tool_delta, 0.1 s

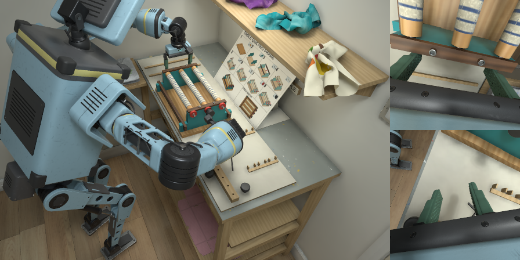R 94 903 816, -24 83 50, 53 -32 78, 48. L -56 866 1286, 0 100 0, -91 0 -41, 110. Base. Camera 992, 2 71 70, 100 -3 0

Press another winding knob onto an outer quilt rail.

R486466489517481476500 L500500500 B500500500
